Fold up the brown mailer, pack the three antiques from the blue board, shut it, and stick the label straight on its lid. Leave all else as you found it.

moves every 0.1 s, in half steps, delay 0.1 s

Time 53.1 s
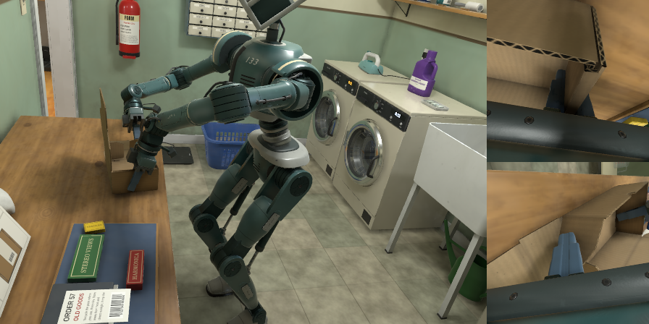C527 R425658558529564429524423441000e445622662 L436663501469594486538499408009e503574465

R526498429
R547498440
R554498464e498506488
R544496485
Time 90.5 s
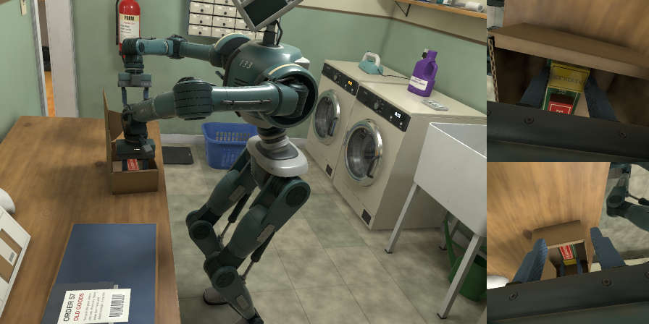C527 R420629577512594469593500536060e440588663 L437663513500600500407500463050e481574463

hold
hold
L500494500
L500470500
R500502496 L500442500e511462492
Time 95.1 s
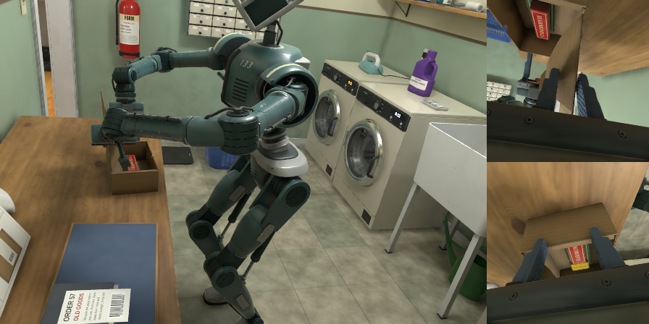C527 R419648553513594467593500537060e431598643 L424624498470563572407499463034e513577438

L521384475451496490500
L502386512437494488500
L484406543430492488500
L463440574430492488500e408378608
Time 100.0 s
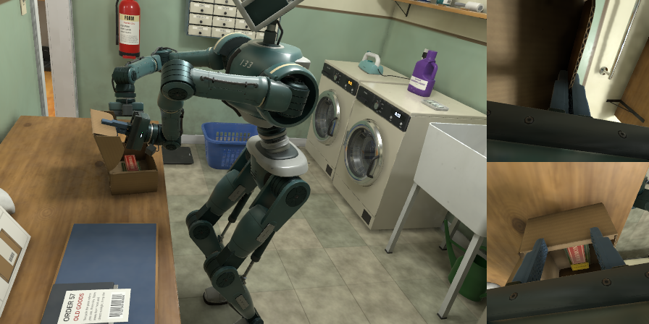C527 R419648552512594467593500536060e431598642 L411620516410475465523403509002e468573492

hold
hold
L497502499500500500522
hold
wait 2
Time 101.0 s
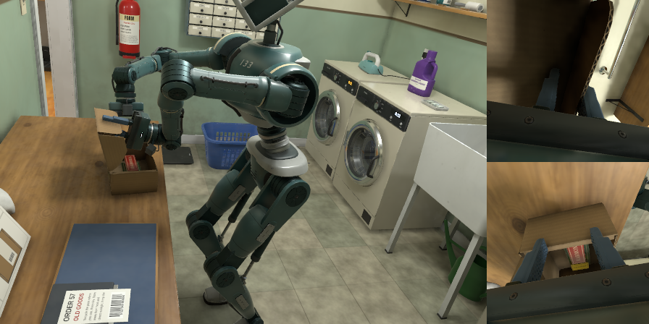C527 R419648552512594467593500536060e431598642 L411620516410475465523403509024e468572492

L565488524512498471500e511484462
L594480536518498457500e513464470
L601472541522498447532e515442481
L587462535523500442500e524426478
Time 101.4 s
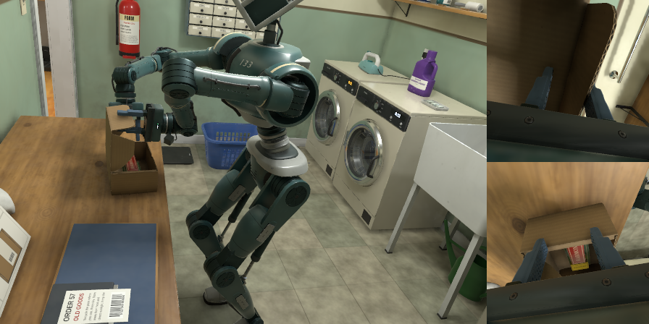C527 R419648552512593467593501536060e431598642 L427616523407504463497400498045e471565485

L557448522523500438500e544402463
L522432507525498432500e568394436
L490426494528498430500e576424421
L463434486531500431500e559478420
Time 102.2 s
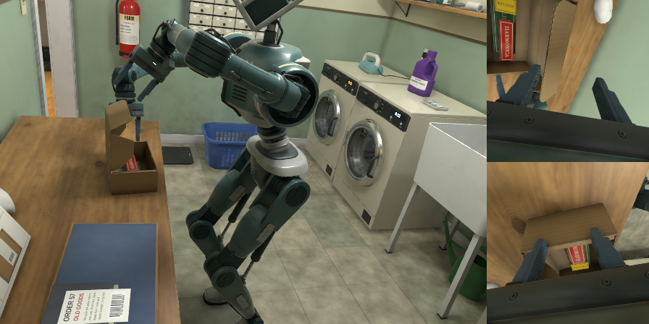C527 R419648552512594467593501536060e431598642 L423595521454587481420450467072e485551467

L421544467512500471500
L463562486508500477500
L504570503507500483500
L525568509506500486500e496528493
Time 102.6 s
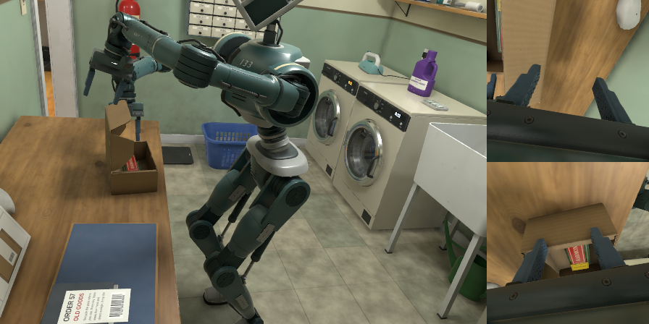C527 R419648552512593467593501536060e431598642 L411605516474596490411472464072e479560470

L531564511504500486500
L528564510503500489500
L529562512501500493474
L543554516499500498500
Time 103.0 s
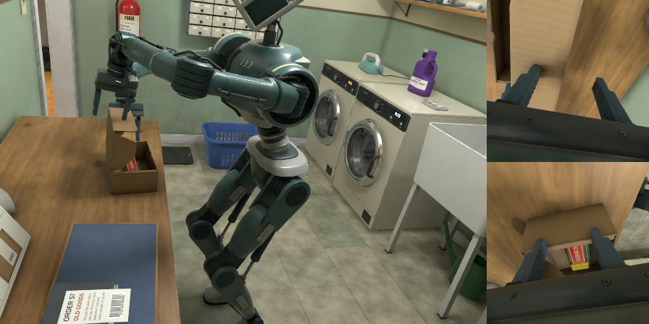C527 R419648552512594467593501536060e431598642 L418618519483598494409481463071e479565468

L554550521497500504500
L557550522498500508500
L553554522498500508500e507510487
L546564518497500506500
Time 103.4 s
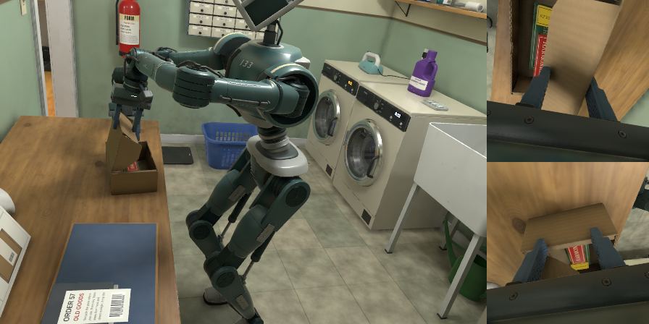C527 R419648552512594467593501536060e431598642 L429628523479597492410478463048e481568464

L538568516496500505500
L526568511
L514558506500500500500
L505534502
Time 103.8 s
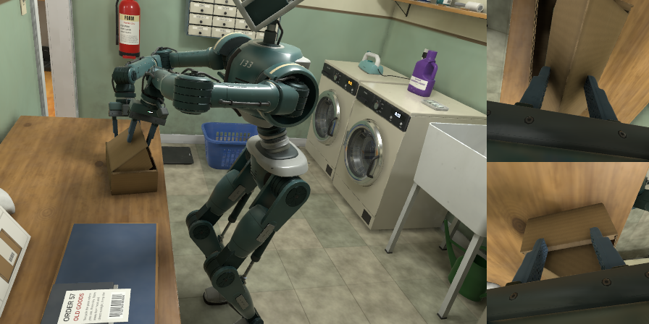C527 R419648552512594467593501536060e431598642 L436640526476596490411474464048e480573465

L505518502502500499522
L515516508
L524522510
L521534509
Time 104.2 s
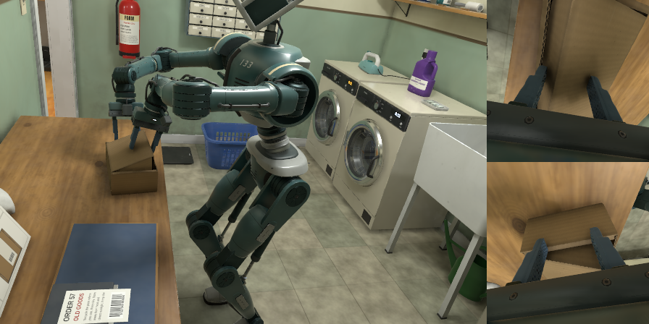C527 R419648552512594467593501536060e431598642 L439644528475596491411474464066e480575465

L514540506
L506534503
L503526501499500498500
L500514500
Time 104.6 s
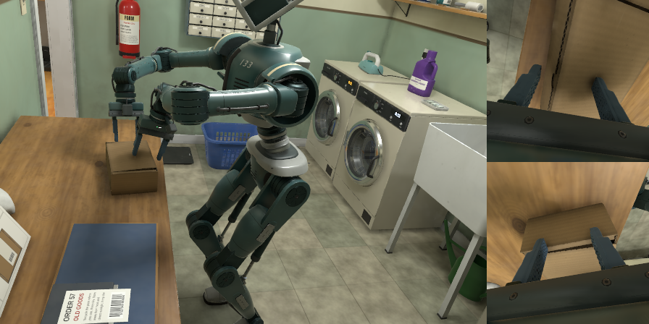C527 R419648552512594467593501536060e431598642 L442651529476596491411474464070e479579466

hold
hold
L503478501e502482499
R501514502 L505448497e508464489
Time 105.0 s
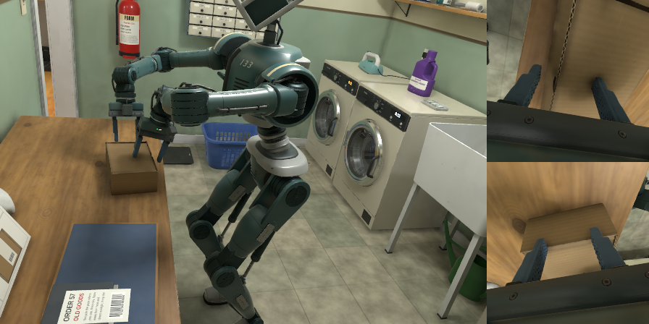C527 R419648552512594467593500536060e431598642 L443650529476597490410474464070e479578466

R497494504504500500500 L499430478498502505500e522454473
R491470505507500501500 L495434448496504514500e538456457
R468446492506500503500 L483450414493504522500
R447438477507500505500 L476468388492502527500
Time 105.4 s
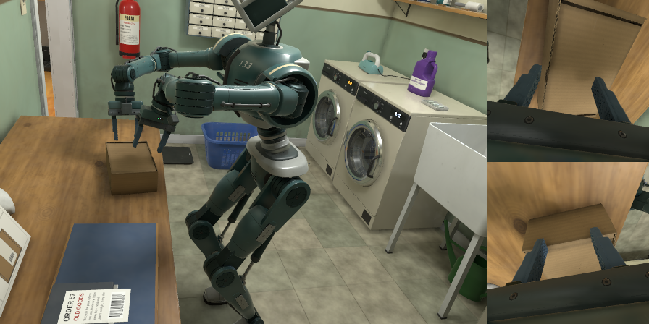C527 R417644553512594470593500536060e429595640 L442638521469594489412467466070e487569457

R427444462509500504500 L474480375490504528500
R420452457508500502460 L475484373488504529500
R435466464505500502460 L479486373489502531500e598508438
R455478474504500503460 L484488373489502531500e607510442
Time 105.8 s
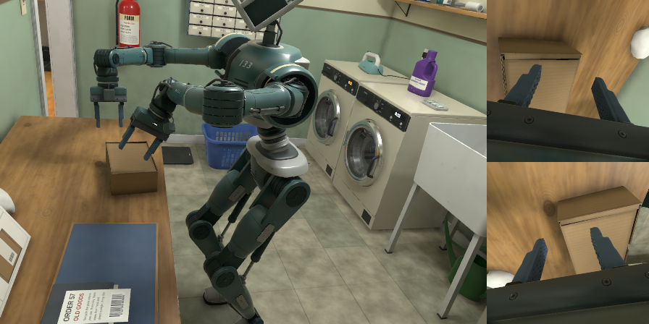C527 R402633545510596475593500536053e425589626 L437633495449585483420447471070e507570441

R475490488502500504460 L490492371489504531500e611518454
R492498498501500502461 L494496371488504529460
R498500501 L499498371489504531460
L501500370489504531460
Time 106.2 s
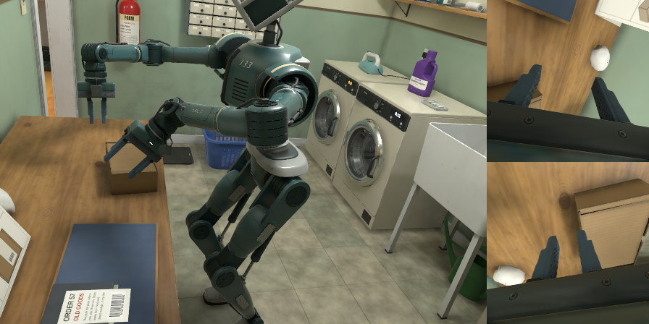C527 R398631543510597476593500537017e424588622 L435632468431570479434428478064e532575433

L503504371488502529500
L502502376490502528500
L502502402492502523500
L502500431495502516500
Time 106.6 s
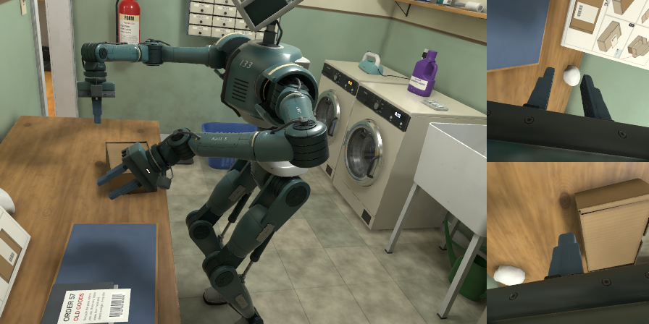C527 R398630542509597476593500537000e424588622 L435632441418552476450415485029e549580432

L500500466498502508500
L501500488
hold
hold
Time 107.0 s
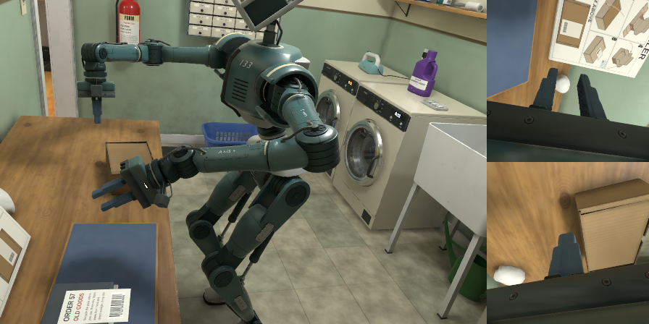C527 R398631543509597476593500537000e424588622 L435632434415547477454412488029e551581432

B500501500
B499503500
B497507499
B496511498
B495515498
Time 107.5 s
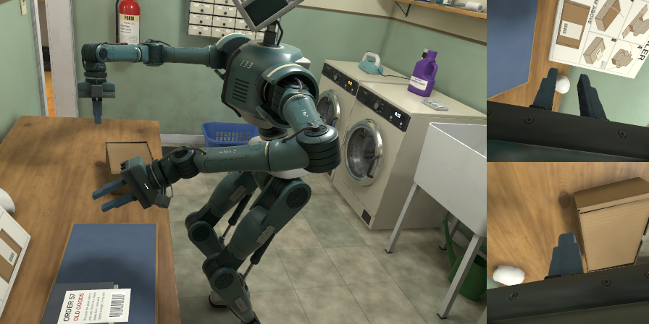C527 R399631541509597476593500536000e426588621 L436632433415547477454412488029e552581430

B494519497
B493522497
B492525496
B490527496
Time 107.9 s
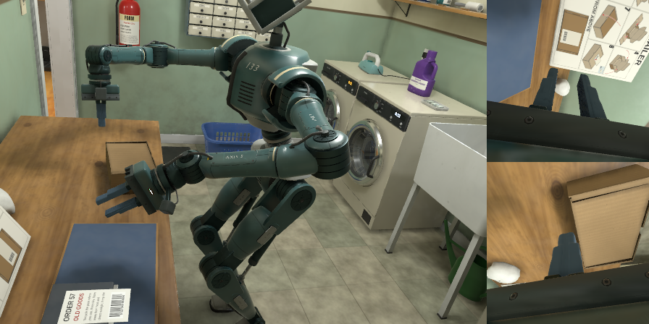C527 R405631535509597476593500536000e433588614 L441632427415547477454412488029e557581422

B489530496
B489532496
B489535495
B488536494
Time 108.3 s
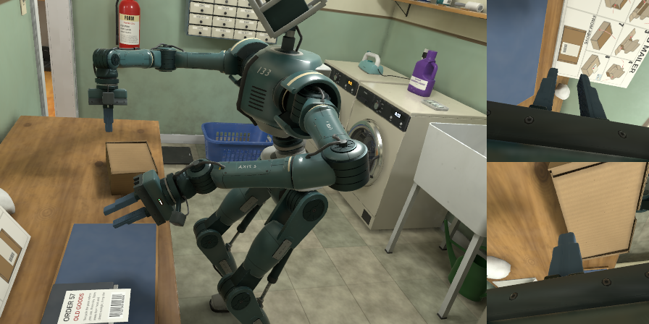C527 R413631527509597476594500534000e443588604 L448632418415547478454412488029e565581411

B487538494
B487538495
B487539495
B487539494
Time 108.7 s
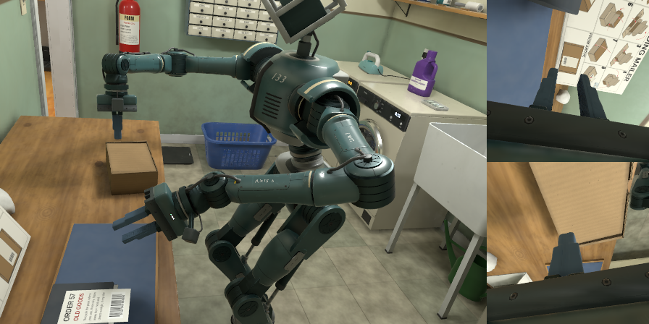C527 R425631514508597476595500533000e455588593 L458632404414547480454412489029e573581397

B487539494
B487539494
B487538495
B488536495
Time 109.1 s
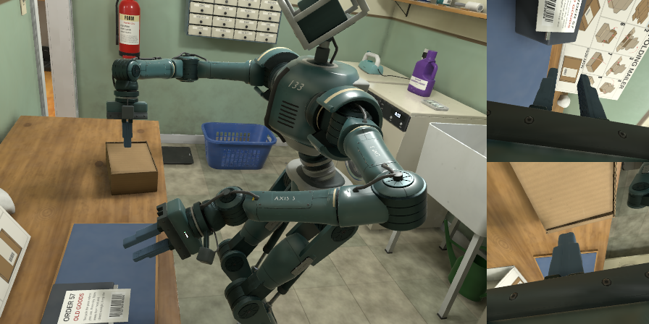C527 R434631504508597475595500531000e467588580 L465632394414547481454412490029e582581383

B488534495
B489532495
B490530495
B491528496
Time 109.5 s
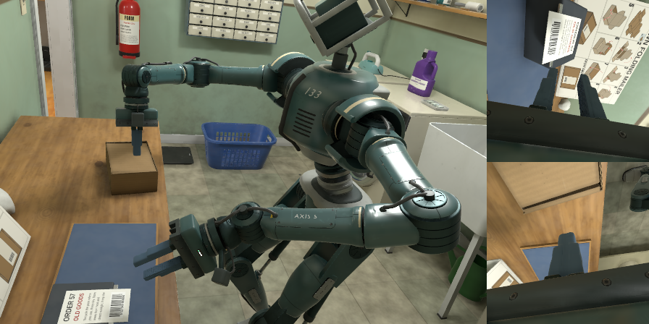C527 R444631492507597475596500530000e476588570 L473632382414547483454412491029e589581371

B492525497
B492522497
B493518497
B495515498
